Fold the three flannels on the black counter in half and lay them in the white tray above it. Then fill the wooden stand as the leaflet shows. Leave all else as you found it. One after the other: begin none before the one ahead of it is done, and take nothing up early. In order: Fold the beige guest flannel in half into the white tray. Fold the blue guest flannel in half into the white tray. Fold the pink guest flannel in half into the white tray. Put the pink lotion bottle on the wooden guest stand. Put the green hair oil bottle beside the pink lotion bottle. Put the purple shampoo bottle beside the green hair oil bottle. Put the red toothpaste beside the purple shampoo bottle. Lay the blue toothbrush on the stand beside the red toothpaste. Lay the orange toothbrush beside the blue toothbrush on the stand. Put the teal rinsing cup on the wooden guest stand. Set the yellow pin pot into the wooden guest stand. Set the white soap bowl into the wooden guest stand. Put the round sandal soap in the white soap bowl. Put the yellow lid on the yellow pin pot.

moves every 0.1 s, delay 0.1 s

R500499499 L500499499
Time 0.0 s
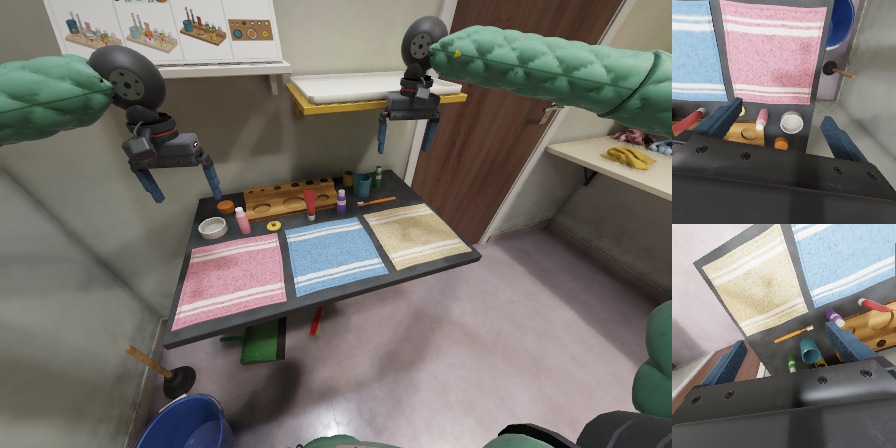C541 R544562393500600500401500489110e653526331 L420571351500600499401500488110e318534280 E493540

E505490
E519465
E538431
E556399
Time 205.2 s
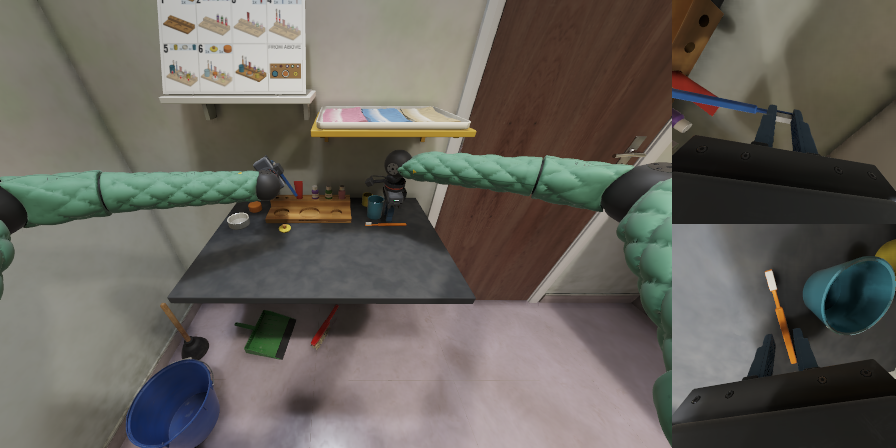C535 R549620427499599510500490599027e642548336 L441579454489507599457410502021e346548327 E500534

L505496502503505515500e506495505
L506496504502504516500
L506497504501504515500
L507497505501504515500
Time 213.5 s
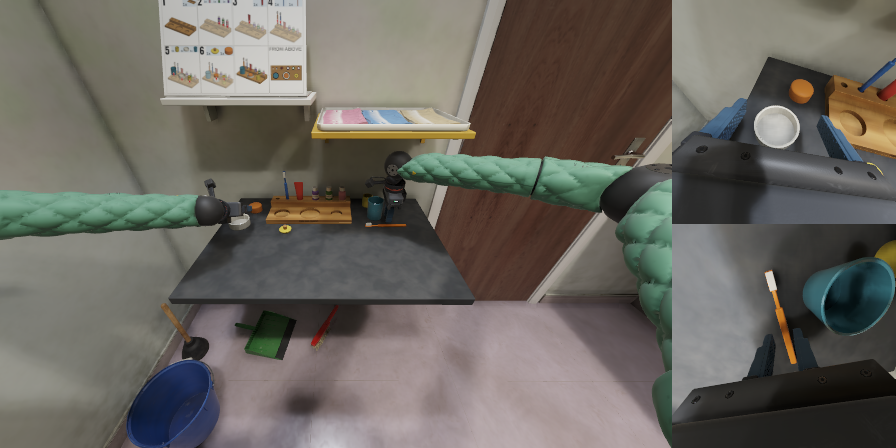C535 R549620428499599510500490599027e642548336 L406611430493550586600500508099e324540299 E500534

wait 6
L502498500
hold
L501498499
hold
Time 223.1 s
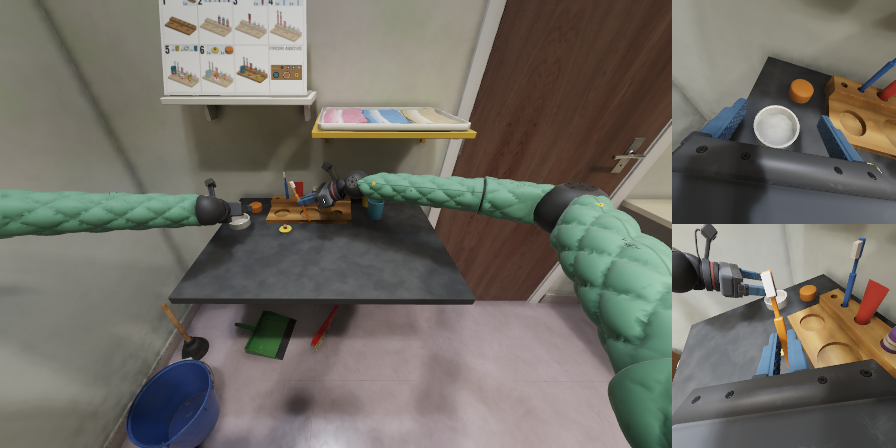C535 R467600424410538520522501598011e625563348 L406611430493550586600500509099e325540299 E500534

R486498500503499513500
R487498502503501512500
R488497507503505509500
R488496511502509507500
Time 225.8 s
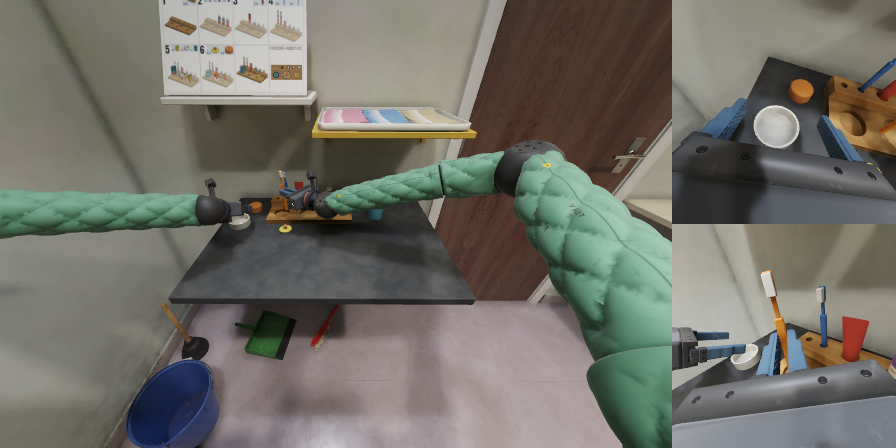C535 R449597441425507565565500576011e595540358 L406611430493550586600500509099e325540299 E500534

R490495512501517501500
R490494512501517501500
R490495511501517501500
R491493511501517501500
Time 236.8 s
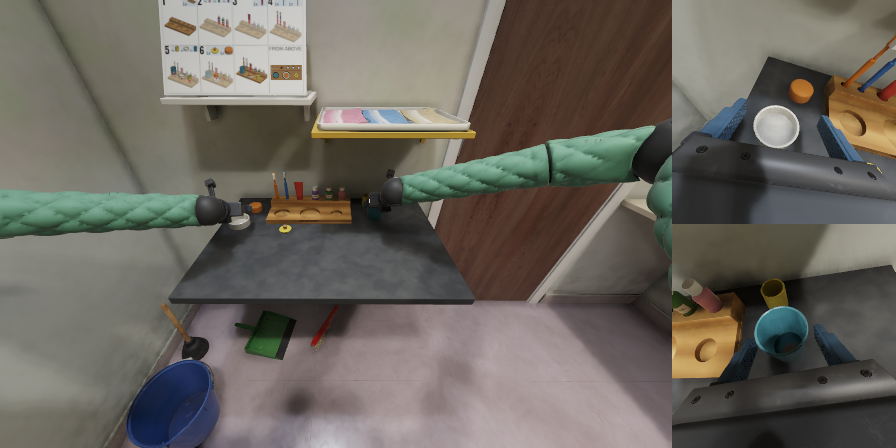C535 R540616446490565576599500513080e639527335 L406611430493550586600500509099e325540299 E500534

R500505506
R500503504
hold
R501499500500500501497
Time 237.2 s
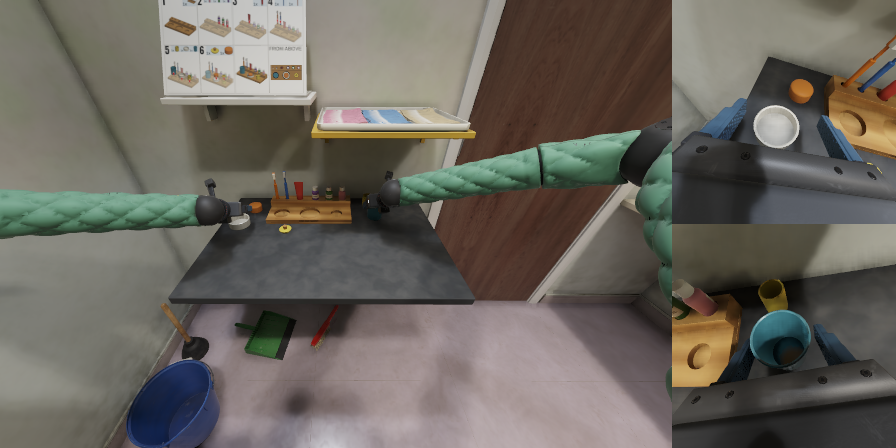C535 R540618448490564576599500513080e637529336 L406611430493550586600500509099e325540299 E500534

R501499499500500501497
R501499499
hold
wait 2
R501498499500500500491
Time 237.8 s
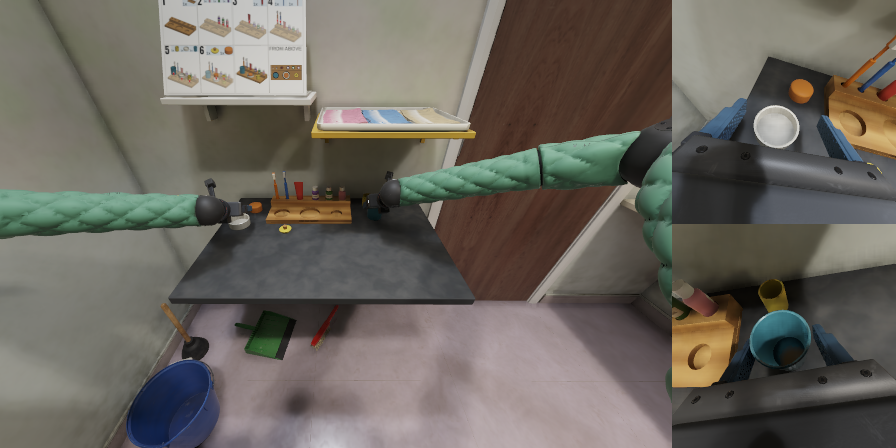C535 R540618448490564576599501513077e638529336 L406611430493550586600500509099e325540299 E500534

hold
hold
hold
R501499499501500500487
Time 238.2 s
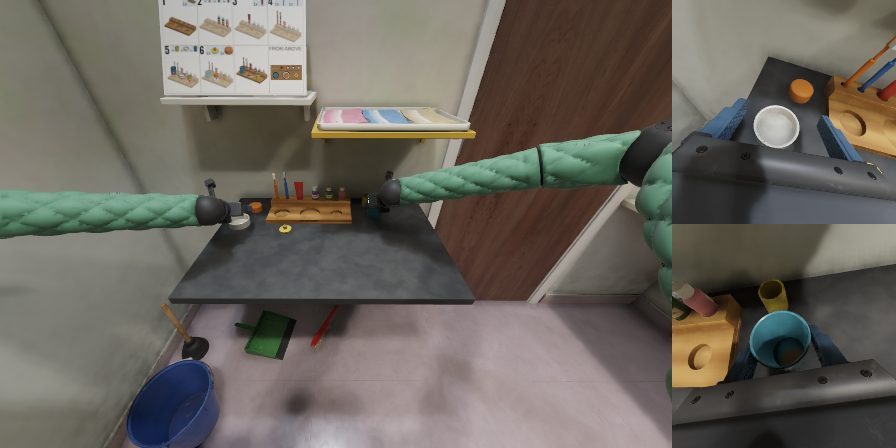C535 R540618448490565576599501513068e638529336 L406611430493550586600500509099e325540299 E500534

hold
R501499499500500500500
hold
hold
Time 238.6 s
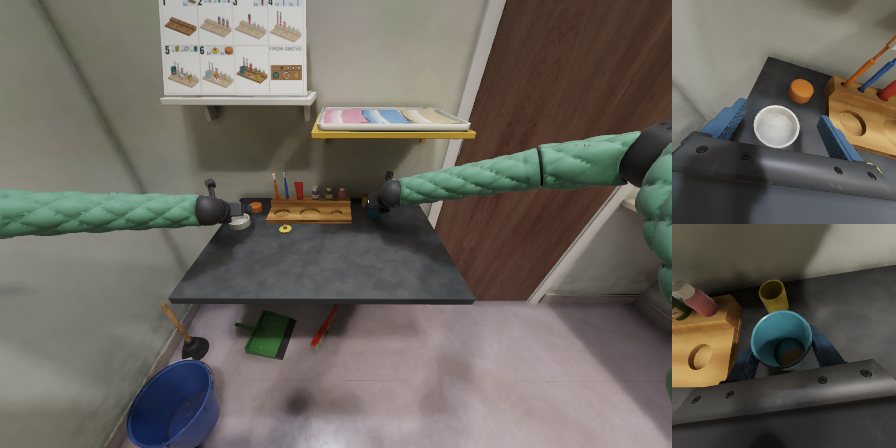C535 R540618449490564576599500513065e638529337 L406611430493550586600500509099e325540299 E500534

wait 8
R501496499
R501492498
R501486498
R500481497
R498478497
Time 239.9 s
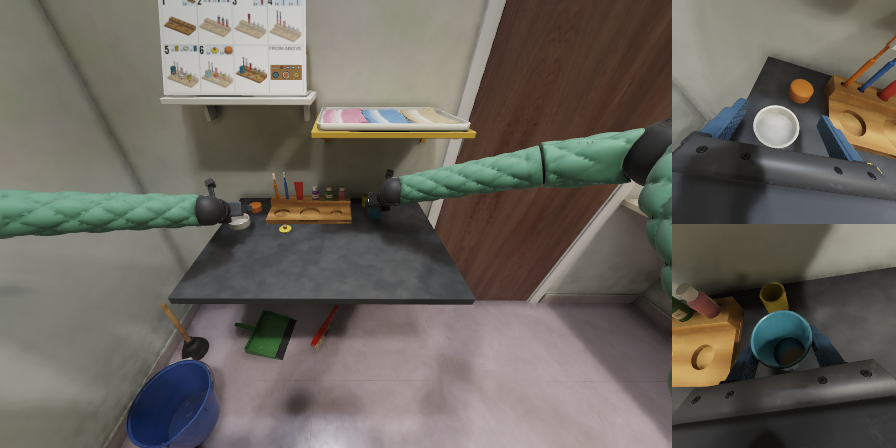C535 R540616448490564576599500513065e638528336 L406611430493550586600500509099e324540299 E500534

R495479497
R485483498500499500500e485491508
R473487498500498500500e478493513
R461490497500497500500e469496519
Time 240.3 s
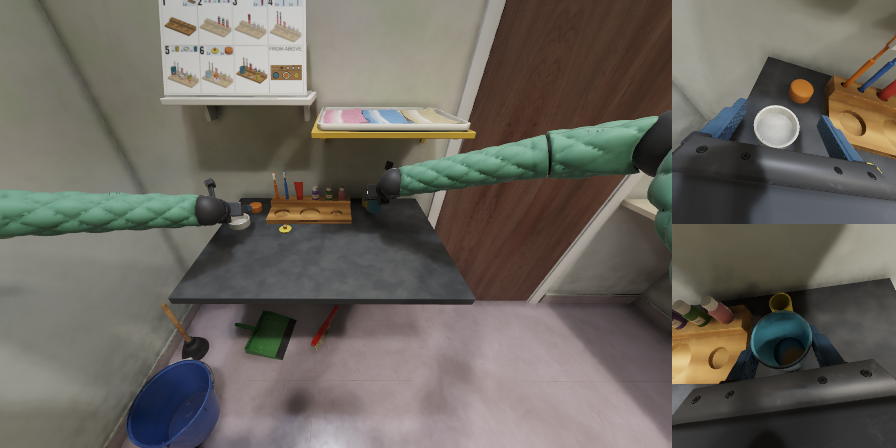C535 R537608448489564576599500513065e637523335 L406611430493550586600500509099e324540299 E500534

R455493496500497500500e467499520
R453494496501497500500e465500521
R452495496501497500500
R452496497500496500500
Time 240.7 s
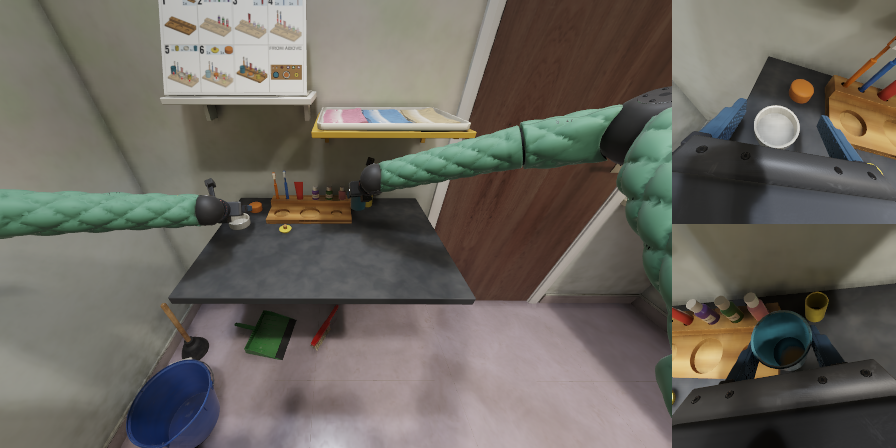C535 R519605447487564575598500517065e625520342 L406611430493550586600500509099e325540299 E500534

R452498498500496500500
R452499499500497501500
R450500500500497501500
R452499501501497500500e456504517
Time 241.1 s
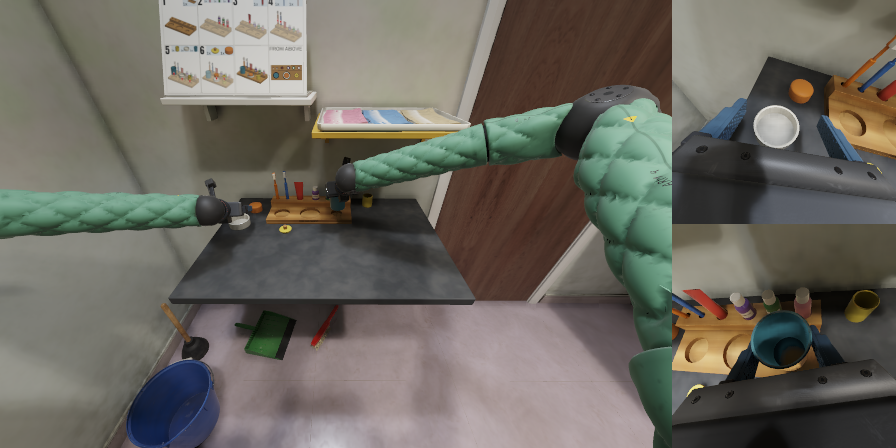C535 R498605446483564574597500522065e611521349 L406611430493550586600500509099e325540299 E500534

R451499500501496500500e455505516
R450499499500496500500
R450500499500497500500
R451500500500497500500
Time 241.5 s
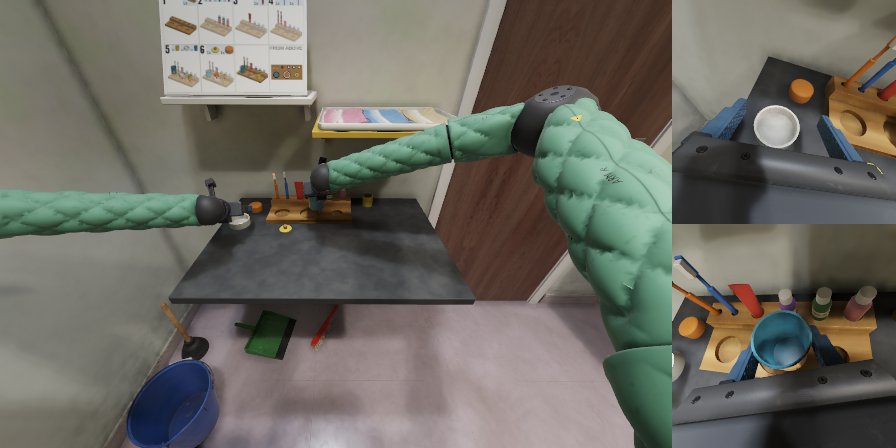C535 R478606447479564574596500527065e595521355 L406611430493550586600500509099e325540299 E500534

R452500500500496501500
R454500500501496501500
R459501500e457511508
R466504500500499500500
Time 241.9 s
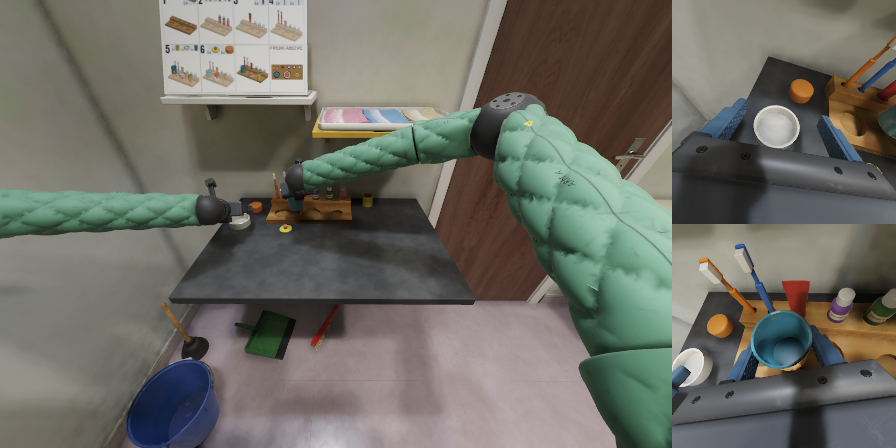C535 R457607448475564572595500532065e579524359 L406611430493550586600500509099e325540299 E500534

R474505499500499500500
R485507499
R491506500
R497504500
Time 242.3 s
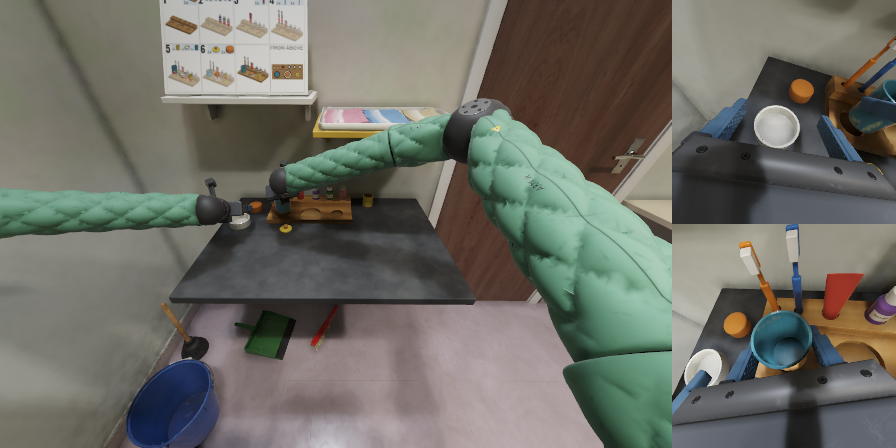C535 R446610448474564572594500533065e568526360 L407611430493550586600500509099e326540299 E500534

R500502499
R501500498
hold
hold
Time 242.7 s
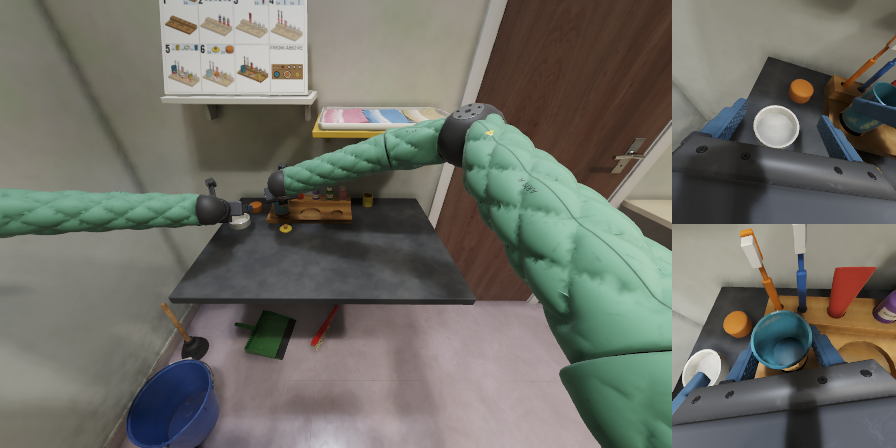C535 R444612448474564572594500533065e567528361 L407611430493550586600500509099e326540299 E500534

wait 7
R501499498
R501501498
R501502498
R501503499
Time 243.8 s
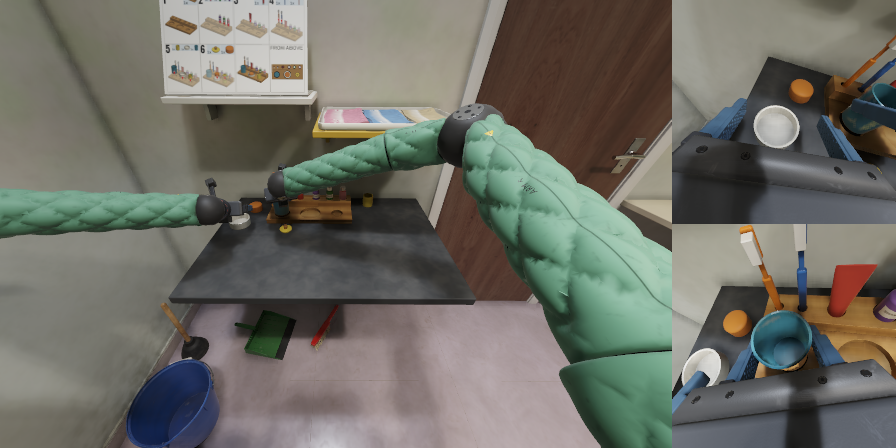C535 R444612448474564572594500533065e567528361 L407611430493550586600500509099e326540299 E500534

R501503499
R501504499
R501503499
R501502499
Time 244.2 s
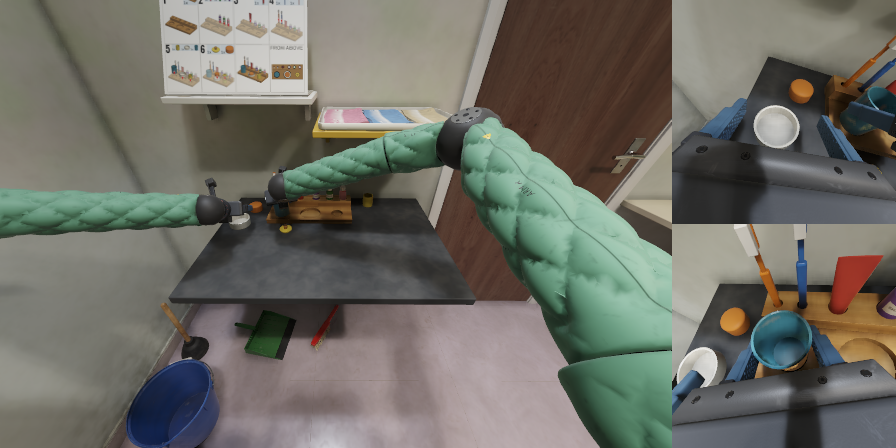C535 R444614448474564572594500533065e567530361 L407611430493550586600500509099e326540299 E500534

R501501498
R501501498
R501500499
hold
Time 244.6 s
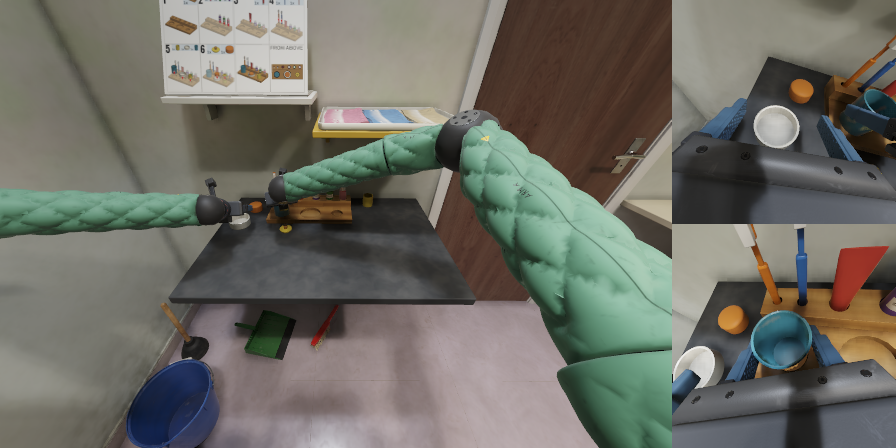C535 R444616448474564572594500533065e567531361 L407611430493550586600500509099e326540299 E500534

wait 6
R501499499500500500518
R501498499
hold
hold
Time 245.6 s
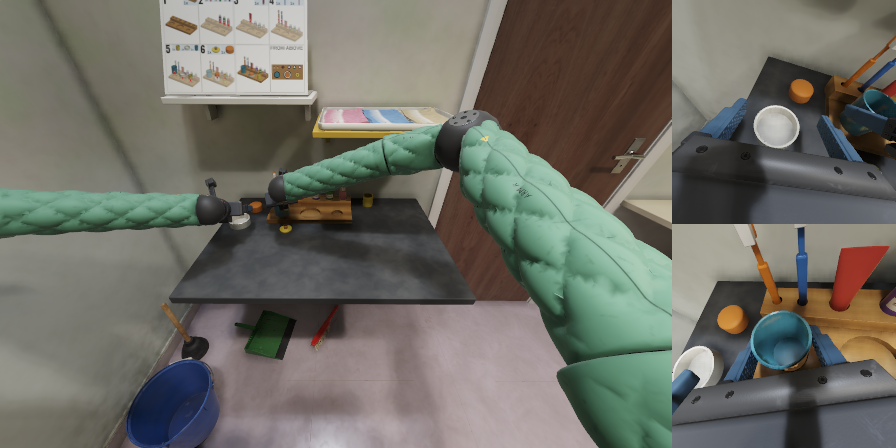C535 R444616448475564572594500533079e566531361 L407611430493550586600500509099e326540299 E500534

R502496497
R503493494
R504488489
R505484486
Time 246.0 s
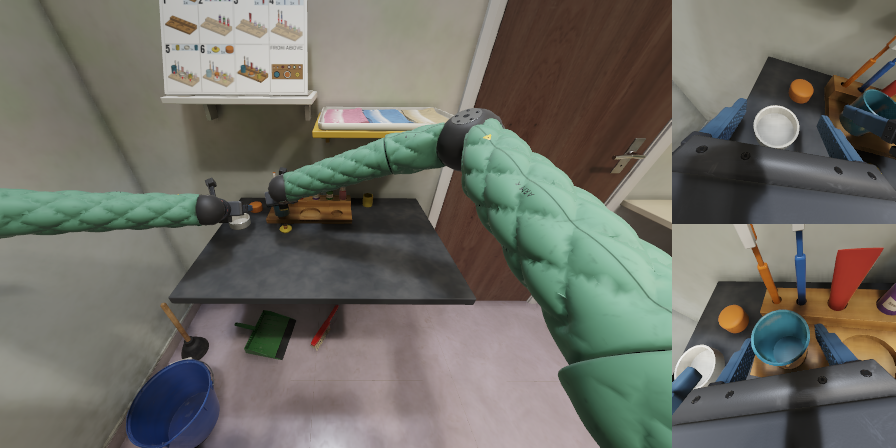C535 R445615446474564572594500533083e567530361 L407611430493550586600500509099e326540299 E500534

R507481485
R510481484500500500497
R517484486500501500500
R527487488501502501500e518493497
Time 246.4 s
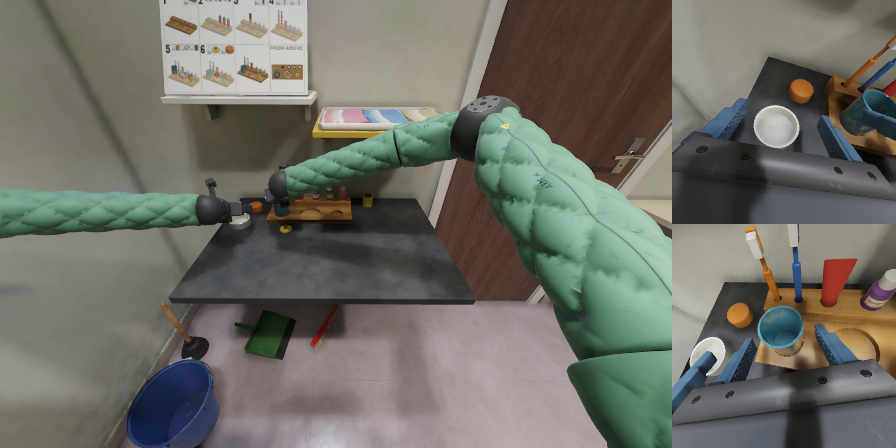C535 R448608440474564572594500533081e572525360 L407611430493550586600500509099e326540299 E500534

R538492492501504501500
R547494494501505500496
R550497495501505500500
R551498497502505500500
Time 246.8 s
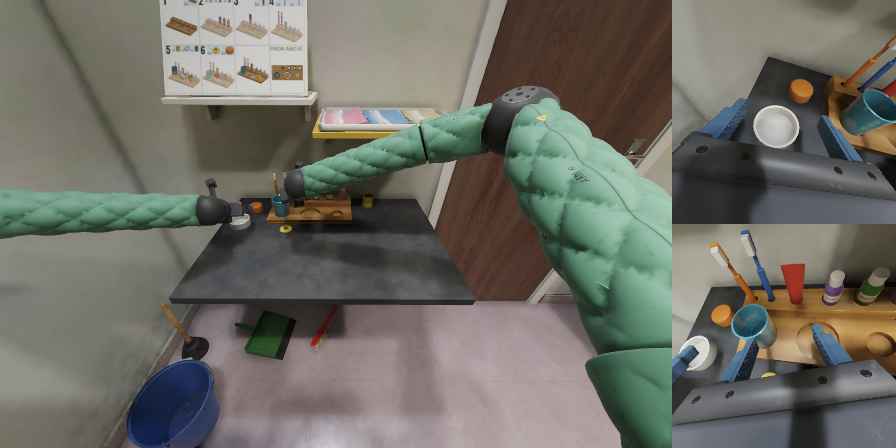C535 R464605438478563575596500528076e584521357 L407611430493550586600500509099e326540299 E500534

R551499500501505500500
R553500503500506500496e532504492
R553501507500506500500e530503491
R552502509500506500500e527505492
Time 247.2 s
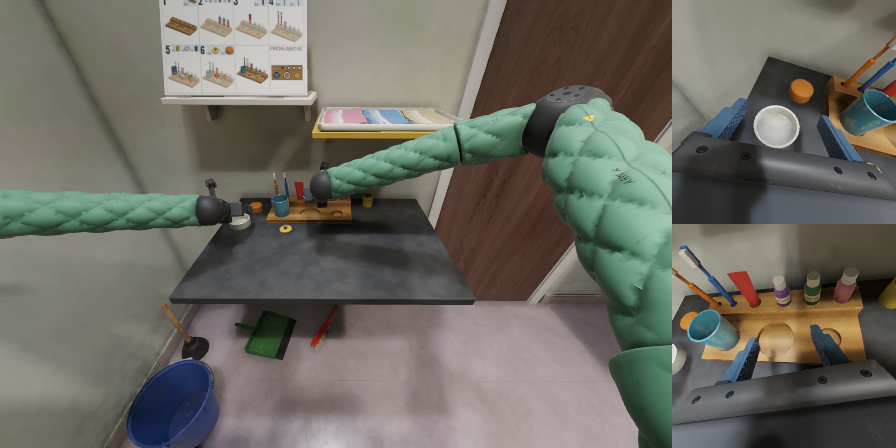C535 R485606438484562577598500520072e601521353 L406611430493550586600500509099e325540299 E500534

R553502510500506500500e528506491
R552502510500505500496e527507491
R553503511500505500500e526508491
R551503511500506500500e524508491
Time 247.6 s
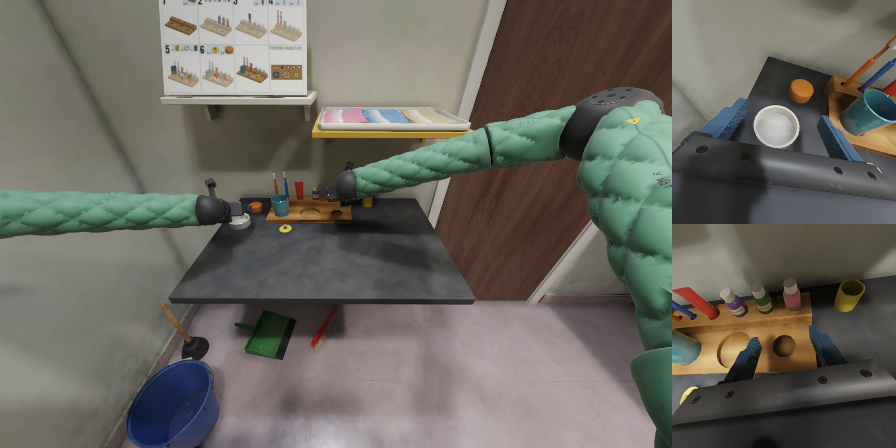C535 R507607443490562578599500513068e615521348 L406611430493550586600500509099e325540299 E500534

R547504513500505500500e519509493
R540505516500504500497e513510496
R533507521501503500500e506511500
R528510523500503500500
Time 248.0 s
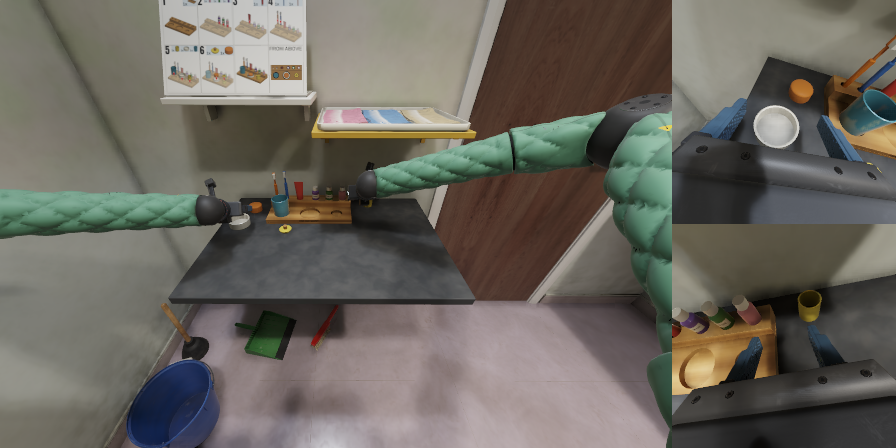C535 R525609449495562578600500506065e624523343 L406611430493550586600500509099e325540299 E500534

R525510523500502500500
R521508521500502500500
R517506516
R511503510
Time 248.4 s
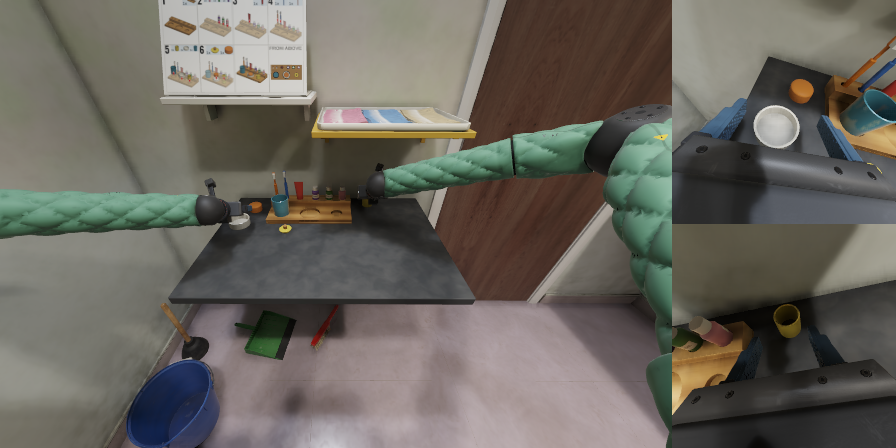C535 R534614459498562578600500503065e626527343 L406611430493550586600500509099e325540299 E500534

R506500504
hold
hold
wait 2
R500499499
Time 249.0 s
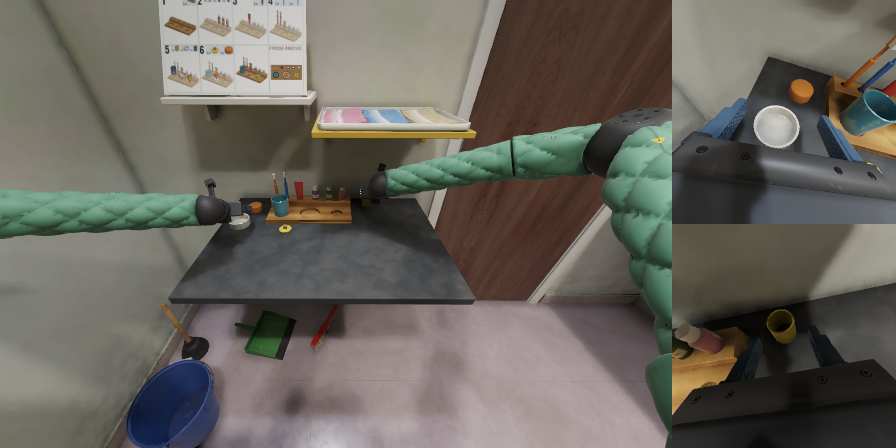C535 R536615461498562579600500503065e627528343 L406611430493550586600500509099e325540299 E500534

hold
hold
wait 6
R500501502
R500504506501500500497
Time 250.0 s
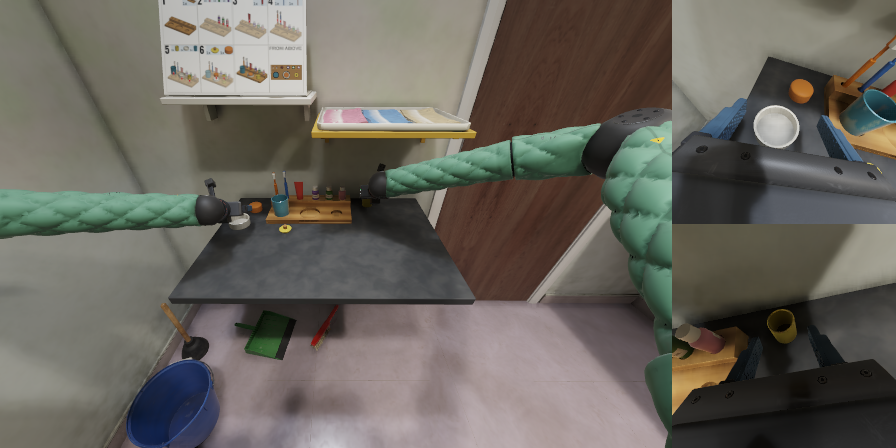C535 R536615461498562579600500503065e627528343 L406611430493550586600500509099e325540299 E500534

R500508511
R500510514
R500512515
R500511515
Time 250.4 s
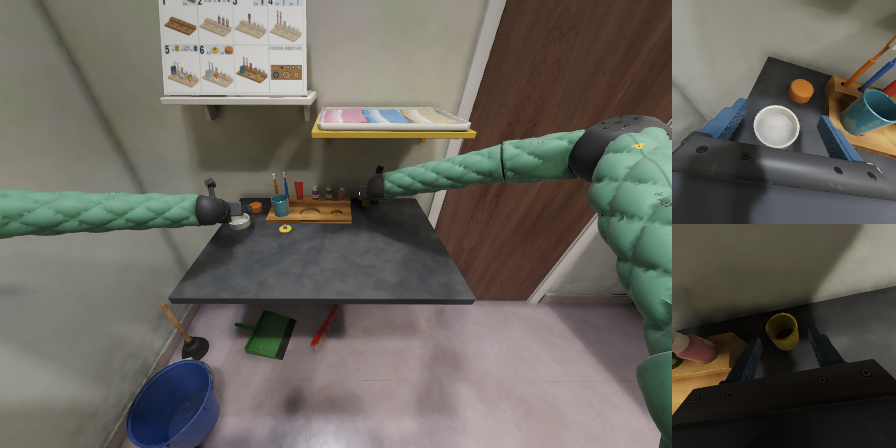C535 R536619466498561579600500503065e624531345 L406611430493550586600500509099e325540299 E500534

R500509513
R500506509500500500496
R501503505
R501501502
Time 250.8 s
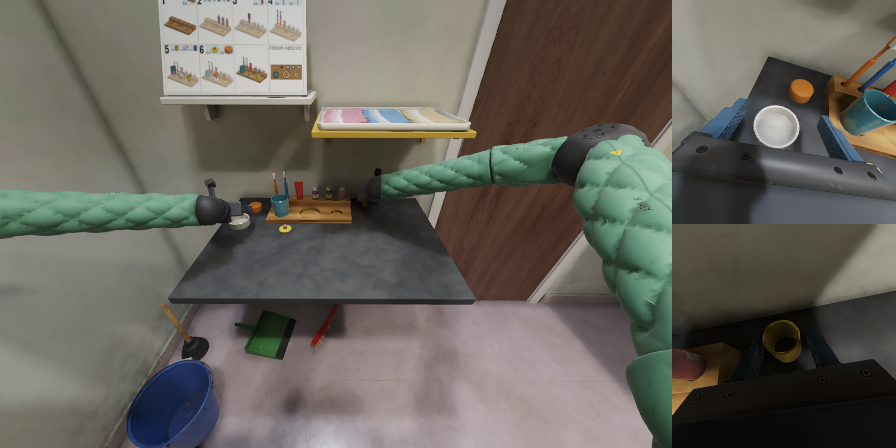C535 R535623471498562579600500503058e620534348 L406611430493550586600500509099e325540299 E500534

hold
R500499500
hold
hold
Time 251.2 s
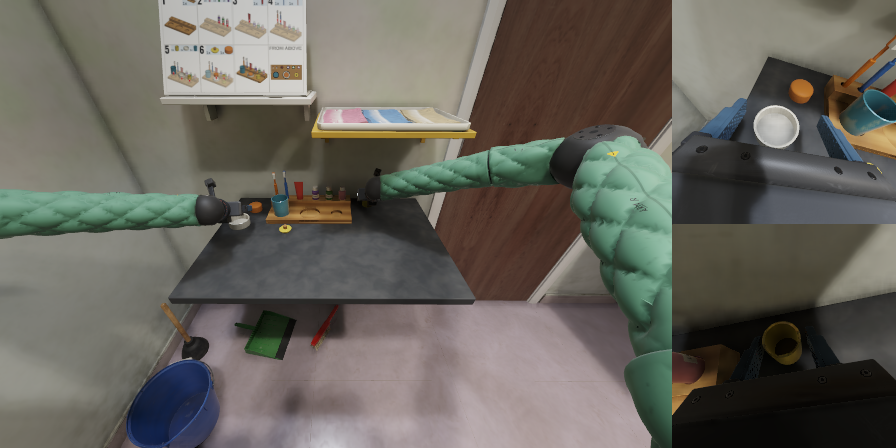C535 R535624472498561579600500503058e620535348 L406611430493550586600500509099e325540299 E500534

R501498499500500500490
hold
hold
hold
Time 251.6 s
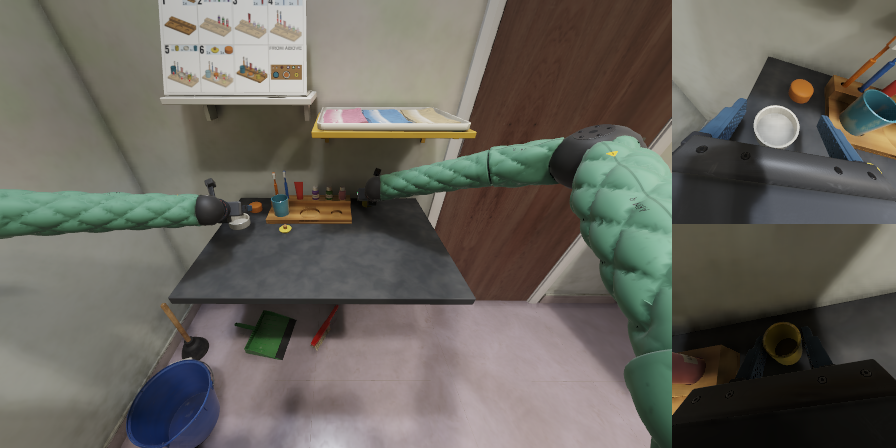C535 R535623472498561579600500503048e620535348 L406611430493550586600500509099e325540299 E500534

R501499498500500500487
hold
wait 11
R501497498
R501494497
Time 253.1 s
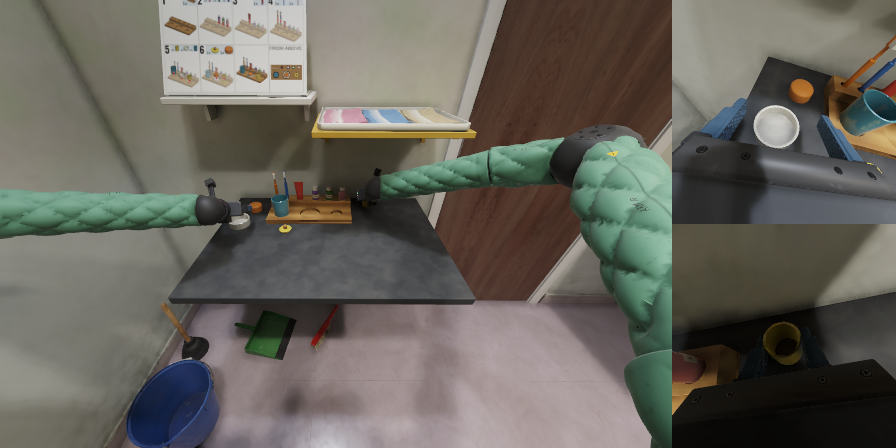C535 R535624472498561579600500503043e620535348 L406611430493550586600500509099e325540299 E500534

R501489494
R500485491
R499484484e500494499
R497486478e502492497
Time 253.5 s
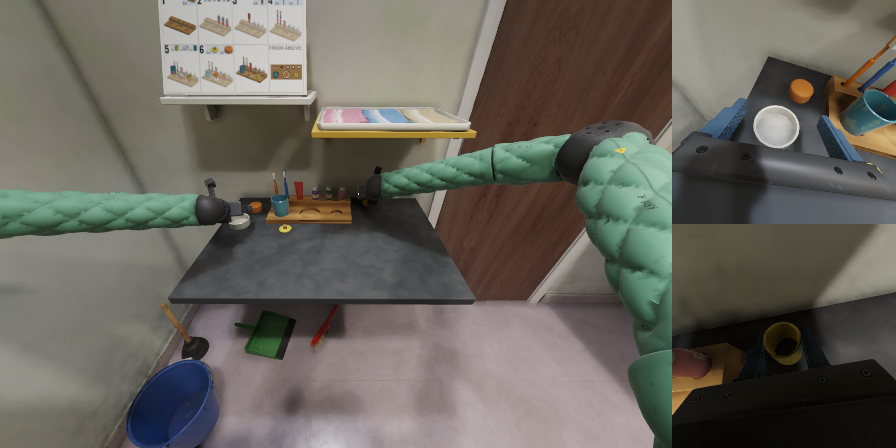C535 R535620470498561579600500503043e621533347 L406611430493550586600500509099e325540299 E500534

R495488471e504492496
R491488466500499500500
R489490466
R486492470500499500500
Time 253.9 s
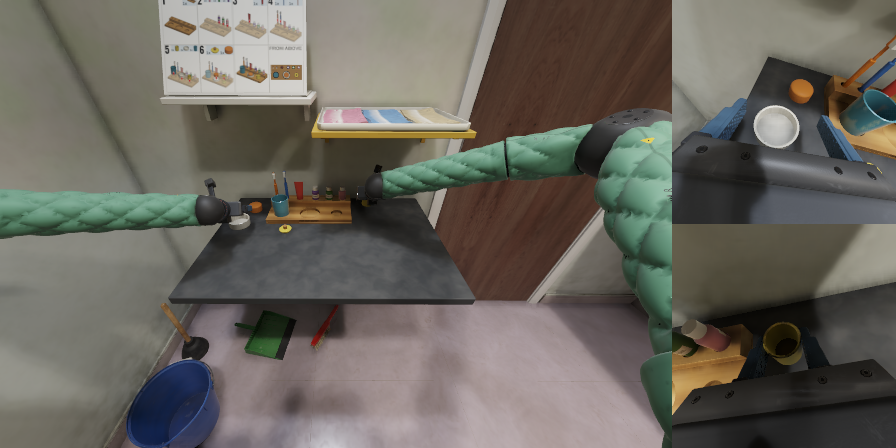C535 R532615459497561579600500503043e625528344 L406611430493550586600500509099e325540299 E500534

R478494479500498500500
R469497486
R463499491499498500500
R462500494500497500500e470503516
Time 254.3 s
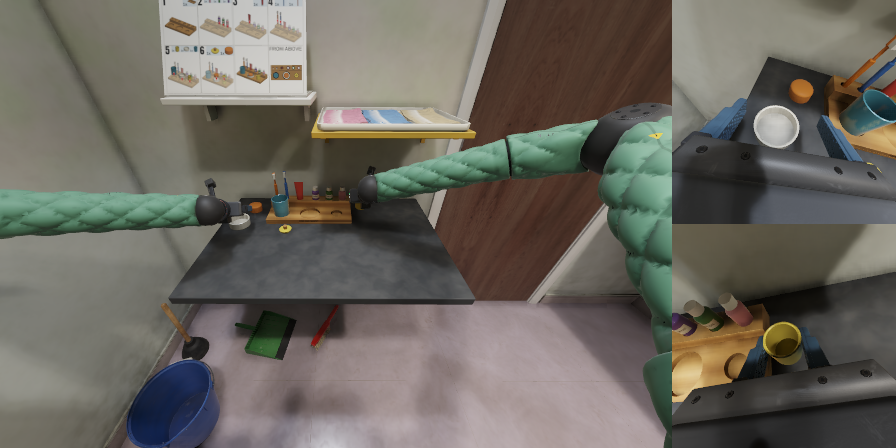C535 R523613450496561579600500505043e623526345 L406611430493550586600500509099e324540299 E500534

R464500496500497501500e470504515
R467500497500498501500
R473502498
R478503499
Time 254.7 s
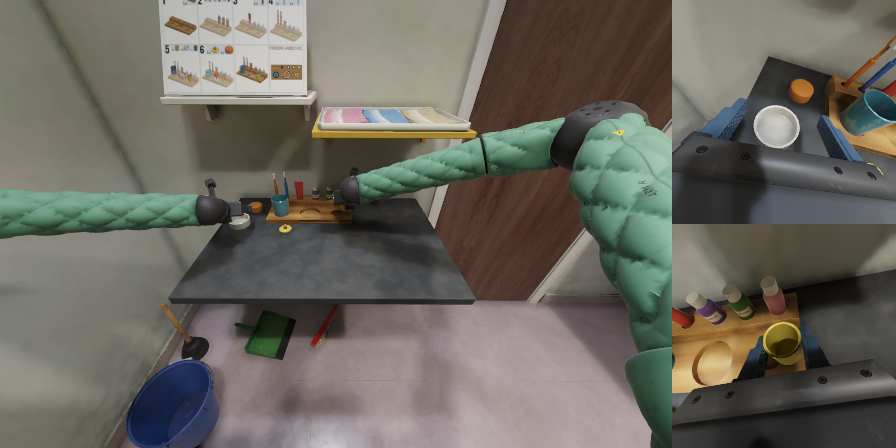C535 R508614448493562578600500509043e613526349 L406611430493550586600500509099e325540299 E500534

R486506499
R493506499
R498504499
R500501499
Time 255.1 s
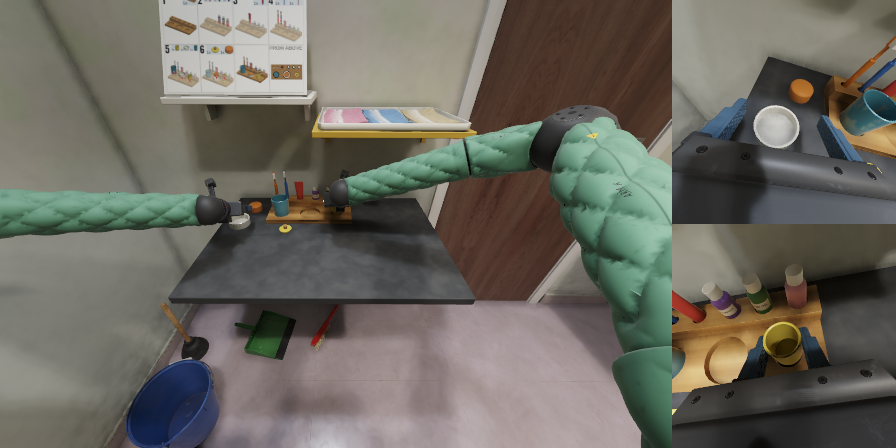C535 R501617448493562578600500509043e608528352 L406611430493550586600500509099e325540299 E500534

hold
hold
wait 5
R501499499
R501500499
